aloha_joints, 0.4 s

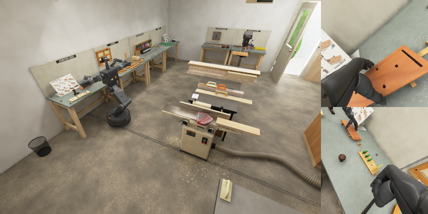R joints 80 104 -69 117 107 -62 -16, 338 -431 1066, 0 0 -100, 88 47 0, 0, tips 21 44 80, 17 48 125, 6 44 75, -10 40 67, -22 38 60. L joints 66 30 -73 86 38 -70 58, 588 124 885, 0 0 -100, -100 0 0, 96, tips 15 12 123, 21 -105 124, 4 -106 125, -13 -107 122, -28 -104 102. Torso joints 319. Base. Camera -1996 1817 2289, 37 -71 -59, -89 -45 -1
[1.154, 0.522, -1.283, 1.500, 0.659, -1.220, 1.005, 1.00, 0.015, 0.012, 0.123, 0.021, -0.105, 0.124, 0.004, -0.106, 0.125, -0.013, -0.107, 0.122, -0.028, -0.104, 0.102, 1.395, 1.817, -1.198, 2.041, 1.870, -1.085, -0.284, 0.00, 0.021, 0.044, 0.080, 0.017, 0.048, 0.125, 0.006, 0.044, 0.075, -0.010, 0.040, 0.067, -0.022, 0.038, 0.060, 0.319, 0.000, 0.000, 0.000]

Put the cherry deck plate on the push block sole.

[1.140, 0.519, -1.287, 1.490, 0.645, -1.204, 1.009, 1.00, 0.015, 0.012, 0.124, 0.021, -0.105, 0.124, 0.004, -0.107, 0.125, -0.013, -0.107, 0.122, -0.028, -0.104, 0.102, 1.395, 1.817, -1.199, 2.041, 1.870, -1.085, -0.284, 0.00, 0.021, 0.044, 0.080, 0.018, 0.049, 0.125, 0.006, 0.044, 0.075, -0.010, 0.040, 0.067, -0.022, 0.038, 0.060, 0.319, 0.000, 0.000, 0.000]
